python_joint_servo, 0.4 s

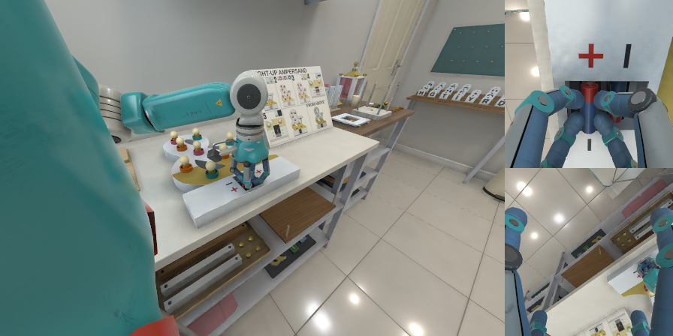R joints 99 16 -53 88 98 -109 5, 351 47 383, 0 0 -100, 0 100 0, 126, tips 0 -73 123, 72 0 123, 0 72 123, -72 0 123. L joints 11 48 -23 118 -131 102 171, 340 341 43, 1 1 -100, -67 74 0, 16, tips 0 15 121, 14 0 122, 0 -14 122, -15 0 122. Torso joints 527. Base. Head 52 34. Camera 131 69 319, 51 65 -57, 78 -62 0
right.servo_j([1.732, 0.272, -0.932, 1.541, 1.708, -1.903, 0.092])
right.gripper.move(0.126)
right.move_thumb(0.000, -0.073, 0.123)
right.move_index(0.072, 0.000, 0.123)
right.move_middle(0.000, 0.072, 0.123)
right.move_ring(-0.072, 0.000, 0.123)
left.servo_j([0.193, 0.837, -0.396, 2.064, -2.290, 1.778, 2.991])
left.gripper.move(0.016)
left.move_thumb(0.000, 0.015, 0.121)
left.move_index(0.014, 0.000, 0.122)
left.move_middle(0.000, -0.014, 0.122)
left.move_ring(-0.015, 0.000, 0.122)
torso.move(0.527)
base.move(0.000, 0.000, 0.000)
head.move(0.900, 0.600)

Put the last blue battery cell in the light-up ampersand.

right.servo_j([1.732, 0.272, -0.932, 1.539, 1.708, -1.903, 0.091])
left.servo_j([0.196, 0.836, -0.396, 2.060, -2.289, 1.777, 2.990])
left.gripper.move(0.021)
left.move_thumb(0.000, 0.017, 0.122)
left.move_index(0.016, 0.000, 0.122)
left.move_middle(0.000, -0.017, 0.122)
left.move_ring(-0.017, 0.000, 0.122)
head.move(0.898, 0.597)
